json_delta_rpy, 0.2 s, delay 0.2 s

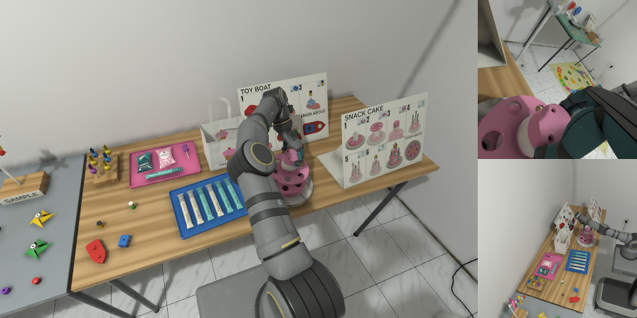R 474 -222 166, 1 1 -100, -95 -31 -1, 51, tips 12 8 104, 16 72 105, 3 71 105. Base. Camera 14 134 774, 63 -22 -75, -33 -94 0

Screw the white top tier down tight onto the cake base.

{"arm": {"position": {"x": 0.2, "y": -0.4, "z": 0.0}, "rotation": {"roll": -0.1, "pitch": 0.1, "yaw": 1.6}, "grip": 0.65, "thumb": {"thumb_x": -3.2, "thumb_y": -12.3, "thumb_z": 1.0}, "index": {"index_x": -0.1, "index_y": 9.3, "index_z": 0.5}, "middle": {"middle_x": -0.6, "middle_y": 5.7, "middle_z": 0.5}}}
